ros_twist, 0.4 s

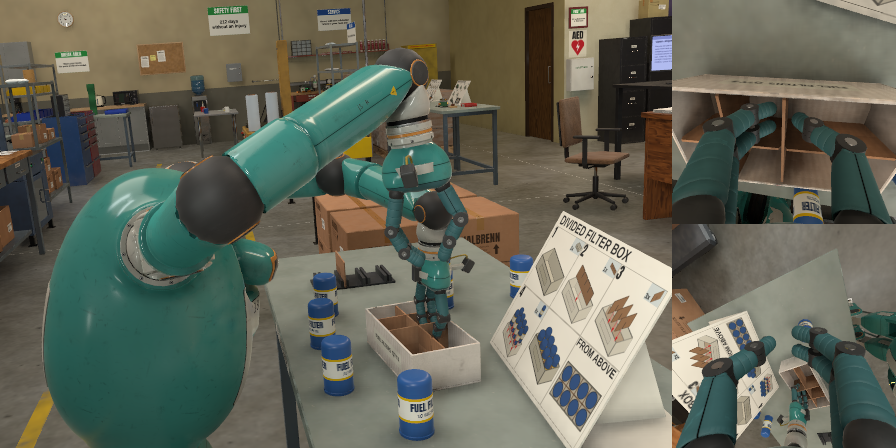R 380 -406 320, 11 -6 -99, -93 33 -13, 17, tips 0 -18 145, 12 16 146, -12 16 146. L 487 -53 66, -2 8 -100, 9 -99 -8, 17, tips 0 17 145, 12 -16 146, -12 -16 147. Base. Camera 120 -1267 576, 15 96 -23, 98 -17 -7

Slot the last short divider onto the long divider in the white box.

right_twist: {linear: {x: 0.000, y: 0.000, z: 0.000}, angular: {x: 0.00, y: 0.00, z: 0.00}}
right_gripper: {position: 0.018}
right_thumb: {thumb_x: 0.000, thumb_y: 0.000, thumb_z: 0.000}
right_index: {index_x: 0.000, index_y: 0.000, index_z: 0.000}
right_middle: {middle_x: 0.000, middle_y: 0.000, middle_z: 0.000}
left_twist: {linear: {x: 0.000, y: 0.009, z: 0.105}, angular: {x: 0.00, y: 0.00, z: 0.13}}
left_gripper: {position: 0.017}
left_thumb: {thumb_x: 0.000, thumb_y: 0.000, thumb_z: 0.000}
left_index: {index_x: 0.000, index_y: 0.000, index_z: 0.000}
left_middle: {middle_x: 0.000, middle_y: 0.000, middle_z: 0.000}
cmd_vel: {linear: {x: 0.000, y: 0.000}, angular: {z: 0.000}}
